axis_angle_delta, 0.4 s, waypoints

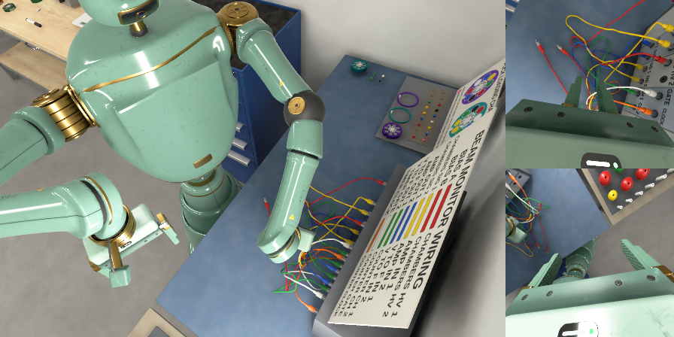R 419 -224 405, 0 0 -100, 0 -100 0, 110. L 457 116 136, -26 48 -83, 86 50 2, 28. Base. Camera 749 -115 993, -52 23 -82, 55 83 -11

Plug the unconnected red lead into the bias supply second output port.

left position: -4.1 2.1 -3.0; rotation: -0.08 -0.04 1.00 26.7
base: 0.0 0.0 0.0
